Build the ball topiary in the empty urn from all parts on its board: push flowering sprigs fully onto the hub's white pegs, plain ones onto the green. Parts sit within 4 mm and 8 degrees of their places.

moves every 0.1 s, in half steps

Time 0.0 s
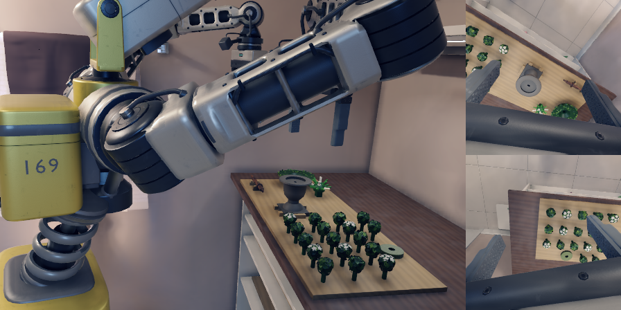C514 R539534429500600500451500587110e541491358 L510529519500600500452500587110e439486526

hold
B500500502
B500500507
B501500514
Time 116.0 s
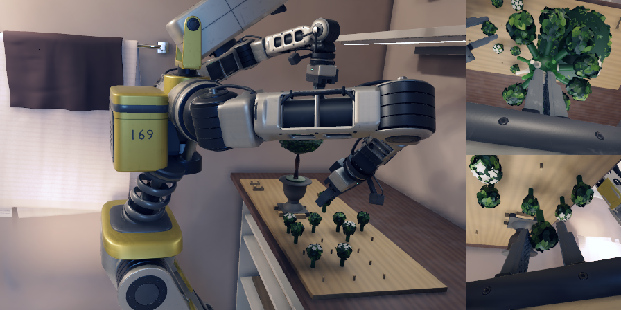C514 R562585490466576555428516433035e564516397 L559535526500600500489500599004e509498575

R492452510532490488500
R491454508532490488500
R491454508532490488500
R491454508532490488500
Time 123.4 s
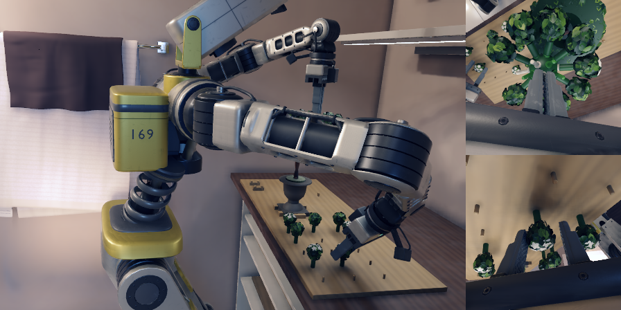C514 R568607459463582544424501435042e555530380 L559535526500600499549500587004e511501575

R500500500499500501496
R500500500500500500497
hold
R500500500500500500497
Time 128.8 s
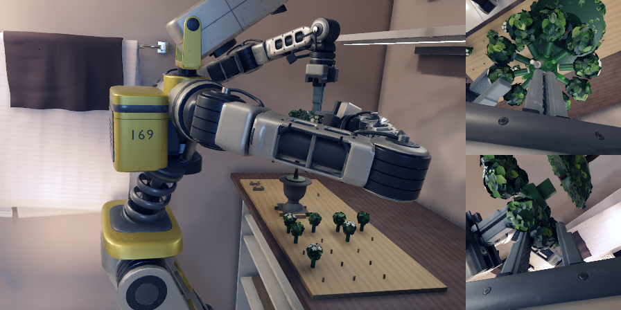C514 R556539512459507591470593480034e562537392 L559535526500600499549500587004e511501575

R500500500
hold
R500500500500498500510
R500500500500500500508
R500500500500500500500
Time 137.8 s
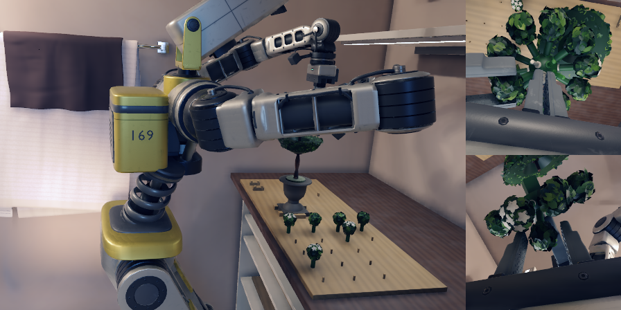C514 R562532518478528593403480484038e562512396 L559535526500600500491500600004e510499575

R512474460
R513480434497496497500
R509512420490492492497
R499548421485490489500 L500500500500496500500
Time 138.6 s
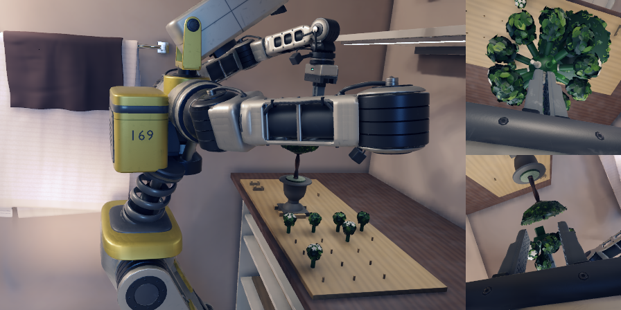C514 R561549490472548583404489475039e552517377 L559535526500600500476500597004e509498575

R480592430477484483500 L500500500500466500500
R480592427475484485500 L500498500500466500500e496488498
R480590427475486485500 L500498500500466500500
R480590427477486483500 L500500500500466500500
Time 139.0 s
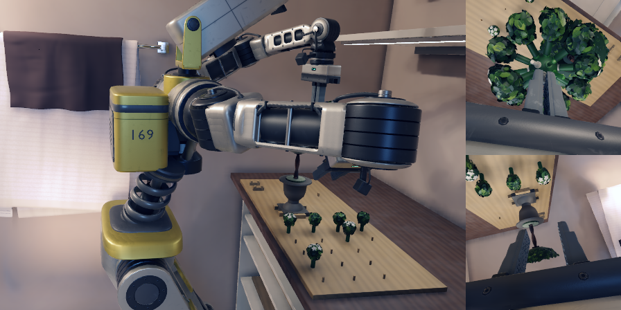C514 R557569474471565570406495465039e546520370 L559535526500600500452500588004e508496575

R481588425478486485500 L500500500500466500500
R481590428477486486500 L500500500500466500500
R481594434478486487500 L500500500500466500500
R485594454482490489500 L500500500500466500500
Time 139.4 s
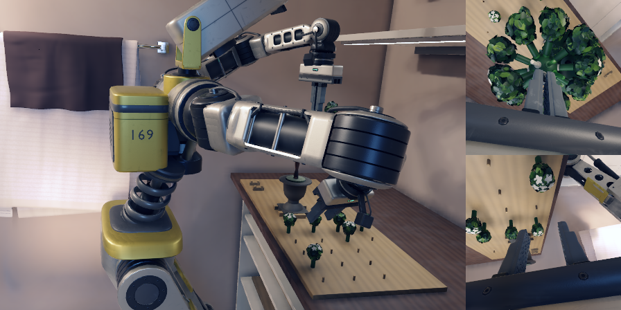C514 R552589459472579555410499456039e540525365 L559535526500600500431500572004e508496574

R490592480490494492500 L500500500500466500500
R492578497 L500500500500466500500
R493554498 L500498500500466500500e495488497
R493528498 L500498500500470500500
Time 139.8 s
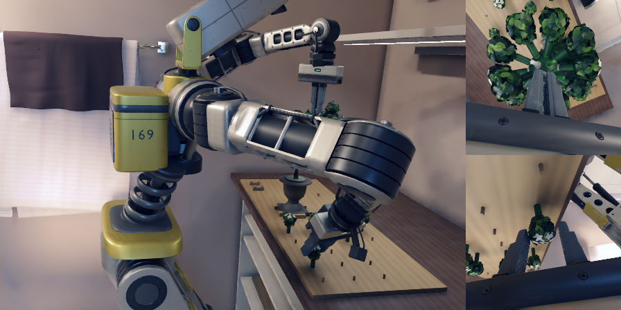C514 R550606456473582551412500453039e543528367 L559535526500600500414500552004e507494574

R496510498 L500498500500478500500
L500500500500486500500
L500500500500494500500
hold
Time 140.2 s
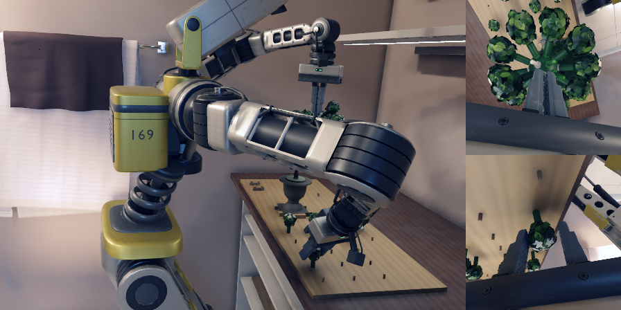C514 R550607456473582551411500454039e543529367 L559535526500600500409500541004e507493574

hold
R500500500499500501497
R500500500500500500496
R499500499500500500500
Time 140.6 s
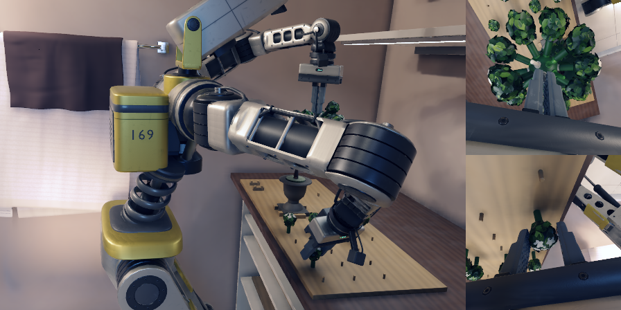C514 R550607456473582551411500454036e544529368 L559535526500600500409500541004e507493574

R496500498500500500497
hold
R496500498
R499500499
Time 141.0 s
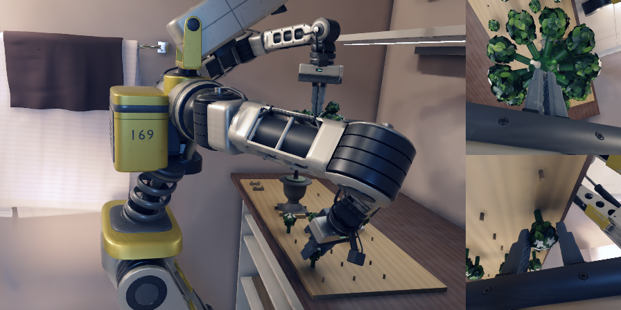C514 R550607456474582551411500454034e543529368 L559535526500600500409500541004e507493574

R504500502
R505494503
R505486503
R504464504
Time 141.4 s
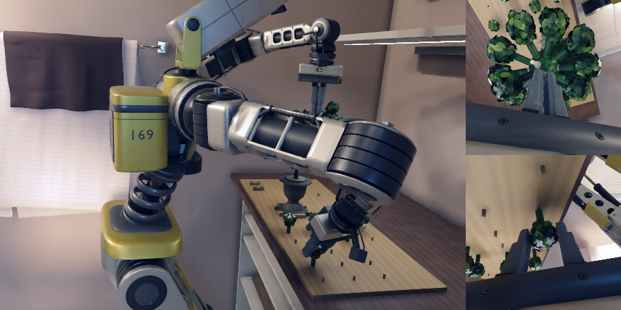C514 R551605457473582551411500454034e544528368 L559535526500600500409500541004e507493574

R504434504
R505414514504504504500
R510406532508510509500
R517404546512516513500
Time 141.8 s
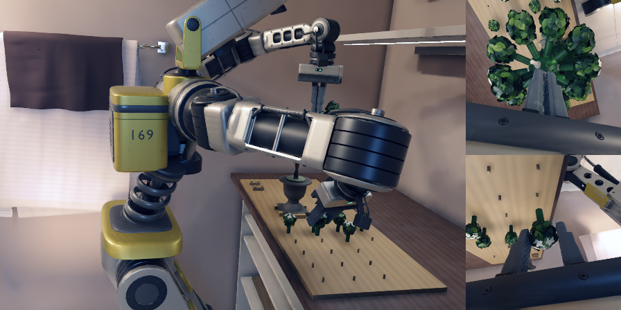C514 R553586461473579555409498459034e541525366 L559535526500600500409500541004e507493574

R522408558515520514500
R524410562516520515500
R524410562518520517500
R525410564518520517500
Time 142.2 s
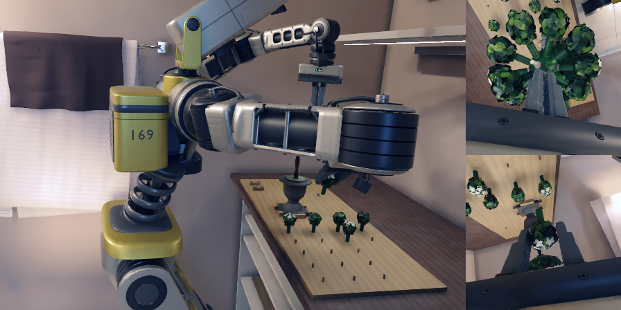C514 R558566475474568568404491472034e546521370 L559535526500600500409500541004e507493574

R525410564516520515500e523472525
R525412564516522515500
R526412562516522515500
R525410561518520517500
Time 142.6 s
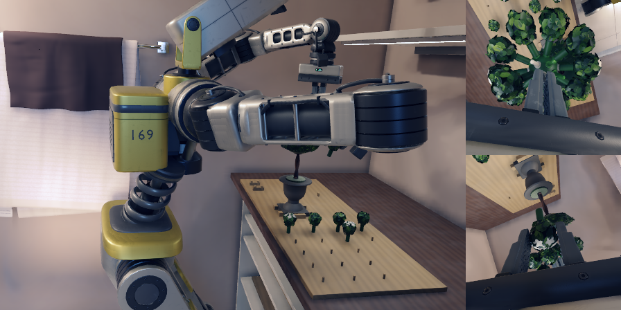C514 R564546489478556580403482486034e551515376 L559535526500600500409500541004e507493574

R525410561519520515500
R519414566516520512500
R510422574512516511500
R497436575507510507500
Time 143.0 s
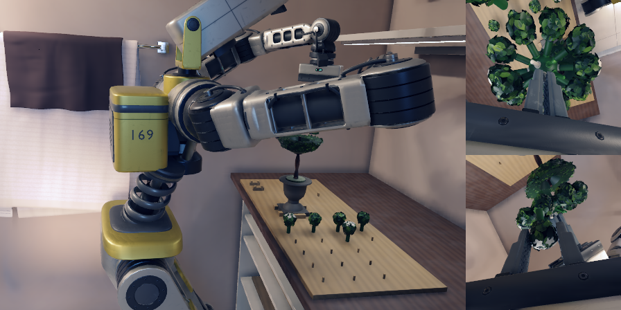C514 R567528504484546587404474496034e556509385 L559535526500600500409500541004e507493574

R486458569504506504500e514454552
R485478549503502500500e506462540
R492490521
hold
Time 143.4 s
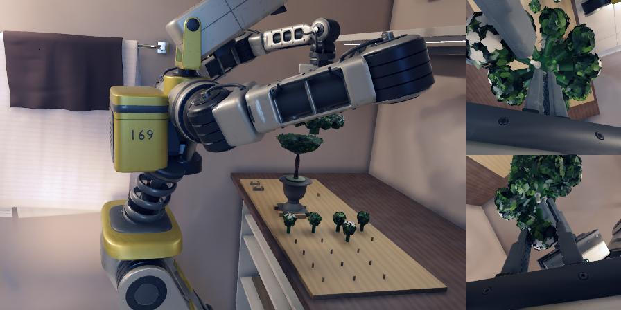C514 R565523513485545588404473497034e558501394 L559535526500600500409500541004e507493574

hold
hold
R498506504508502500496
R497510508518504502509e502514490
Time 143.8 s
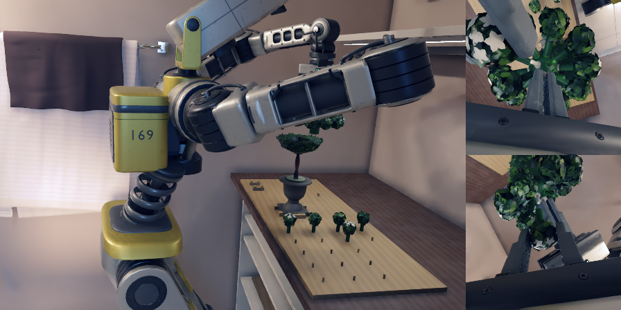C514 R564524513486541590404473497034e558502393 L559535526500600500409500541004e507493574

R498512510521506503500
R497512508520506501500
R497510508514504501500
R498508507
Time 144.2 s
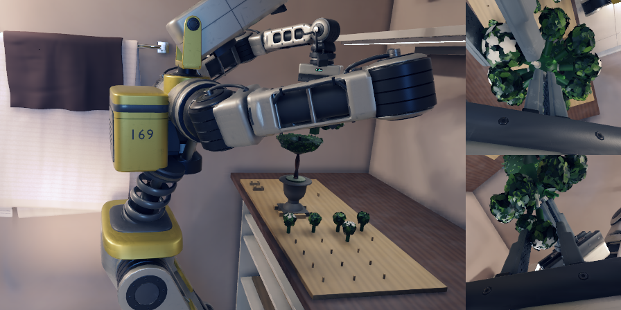C514 R564527515489529595404472497034e559507391 L559535526500600500409500541004e507493574

R498510507
R498510507
R497508505
R498506504
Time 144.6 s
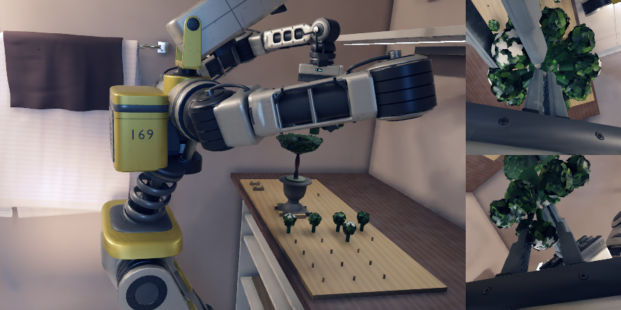C514 R563528516489529595404472497034e560507393 L559535526500600500409500541004e507493574

hold
hold
hold
R497506505
R495512510
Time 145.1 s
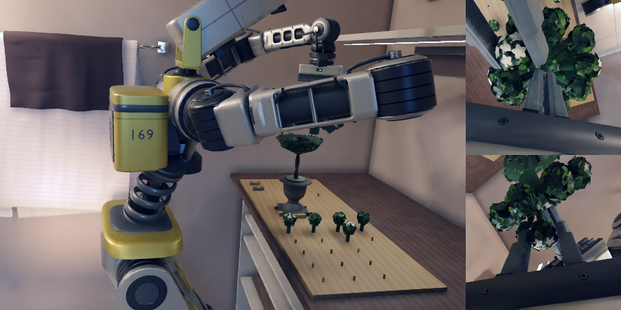C514 R563530517488529595404472497034e560507393 L559535526500600500409500541004e507493574

R497514511
R498510507
hold
R499502501
hold
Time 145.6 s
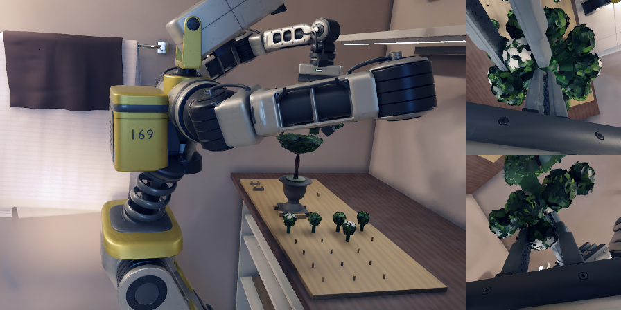C514 R562531518489529595404472497034e561508395 L559535526500600500409500541004e507493574

hold
R500500500500498500510
R500500500500498500504
R502498496
R507482475
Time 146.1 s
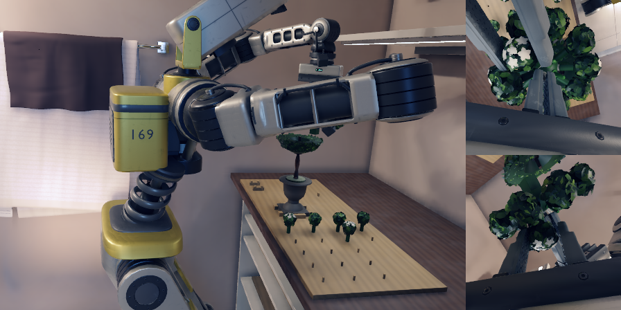C514 R562531518488529595404472496038e561508395 L559535526500600500409500541004e507493574

R514472450499500499500
R526490433493496495500
R538522431488488492500 L500500500500498500500
R543558446484484488500 L500500500500492500500
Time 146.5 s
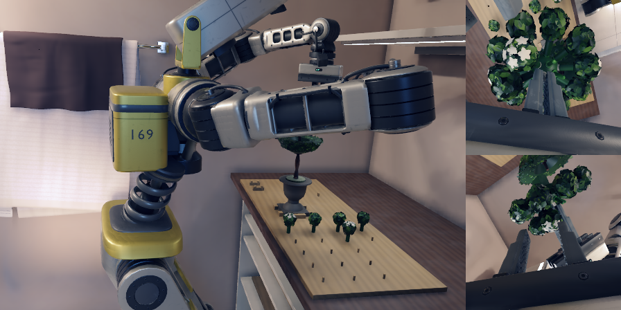C514 R568530505485534593403475494038e556512385 L559535526500600500409500541004e507493574

R543586464481482485500 L500500500500484500500
R544598480478480485500 L500498500500476500500
R544600492477478483500 L500498500500470500500
R544598507477478480500 L500500500500466500500
